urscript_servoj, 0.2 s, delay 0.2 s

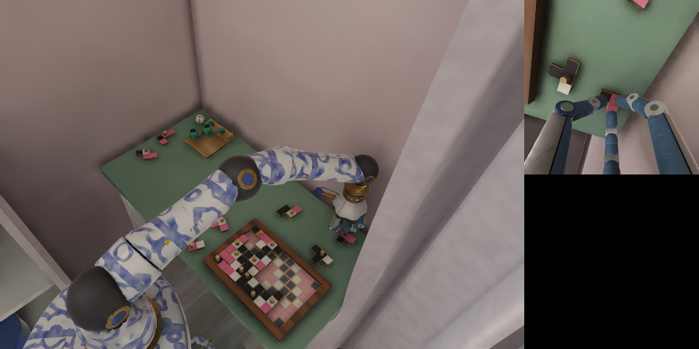R joints 45 76 -46 48 48 71 -24, 359 -553 822, -1 2 -100, 56 -83 -2, 18, tips 0 -17 146, 15 8 146, -15 8 146. Torso joints 543. Base. Camera -230 -248 1784, 64 -7 -77, -7 -100 3
servoj([0.7854, 1.3283, -0.8013, 0.8338, 0.8318, 1.2416, -0.4124])
rq_move(223)
set_thumb([0.000, -0.017, 0.146])
set_index([0.015, 0.008, 0.146])
set_middle([-0.015, 0.008, 0.146])
set_torso([0.543])
set_base([0.000, 0.000, 0.0000])

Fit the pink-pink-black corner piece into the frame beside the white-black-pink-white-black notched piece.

servoj([0.8468, 1.4048, -0.8060, 0.6793, 0.8473, 1.2735, -0.2219])
set_base([0.000, 0.000, -0.0002])
